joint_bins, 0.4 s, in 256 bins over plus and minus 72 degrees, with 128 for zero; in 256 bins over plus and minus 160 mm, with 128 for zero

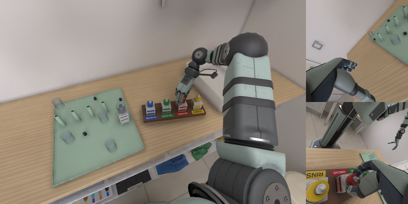R joints 128 38 -25 69 -68 -70 -88, 427 -411 102, 1 0 -100, -26 97 0, 35, tips 13 15 104, 20 63 105, 5 63 105, -8 34 56. L joints 158 -8 -42 124 -39 -5 -15, 457 326 204, 0 0 -100, -100 0 0, 81, tips 13 10 103, 18 -89 104, 3 -89 105, -11 -90 102. Torso joints 668. Base. Head -33 48. Camera 120 -44 598, 56 -36 -75, -54 -84 0

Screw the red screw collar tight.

128 127 127 129 128 129 128 111 128 128 128 128 128 128 128 128 128 128 128 128 128 128 128 128 128 128 128 255 128 128 128 128 128 128 128 128 128 128 128 128 128 128 128 128 128 128
